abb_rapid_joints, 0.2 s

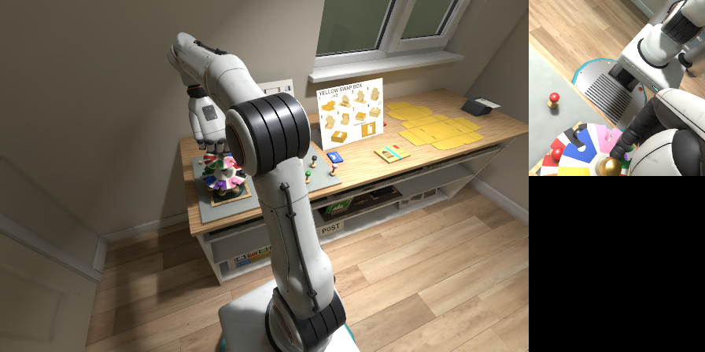R joints -4 22 73 -48 130 133, 597 9 235, 31 1 -95, -95 -6 -31, 12, tips 21 43 177, 22 89 178, 9 64 89, -15 61 80, -31 60 72. Torso joints 400. Camera 14 121 688, 62 -31 -72, -44 -90 0
MoveAbsJ [-3.5,22.1,73.1,-47.8,130.3,132.7], vmax, fine, tool0;
g_MoveTo 12.1;
Set_thumb [20.9,43.2,176.5];
Set_index [21.7,89.0,178.0];
Set_middle [8.9,64.2,89.1];
Set_ring [-14.5,60.8,79.7];
Set_little [-31.2,59.6,72.4];
Set_torso [400.5];

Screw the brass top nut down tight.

MoveAbsJ [-1.9,23.1,71.8,-42.6,130.3,146.9], vmax, fine, tool0;
g_MoveTo 12.3;
Set_thumb [20.9,42.2,176.5];
Set_index [21.7,90.0,177.9];
Set_middle [8.7,64.4,89.1];
Set_ring [-14.6,60.5,79.4];
Set_little [-30.4,59.1,72.7];
